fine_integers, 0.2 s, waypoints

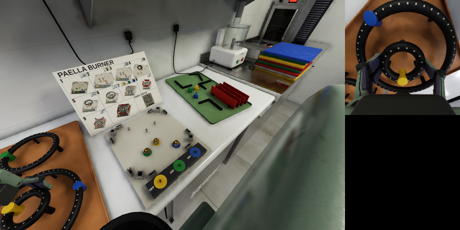R 528 191 72, 0 0 -100, -78 63 0, 94. Base. Head -40 43. Camera 220 -53 488, 56 -47 -68, -64 -76 0
52828,19065,7178,13546,-28339,-72,9400,0,0,0,-7010,7502

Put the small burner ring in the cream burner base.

53114,15683,10078,16197,-26906,-71,8451,-3,-14,0,-7004,7503
